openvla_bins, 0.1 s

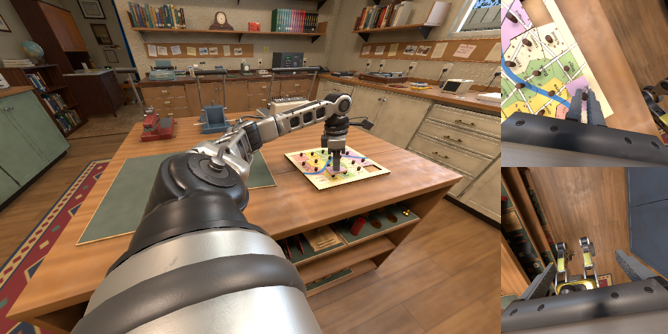R 300 146 -84, 0 82 57, 31 54 -78, 110. L 300 -5 583, 24 85 47, -40 52 -75, 10. Base. Head 72 35. Camera 403, 0 -82 -57

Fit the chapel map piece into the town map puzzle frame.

128 128 128 128 128 128 255 128 128 128 128 128 128 1 151 128 128 128 128
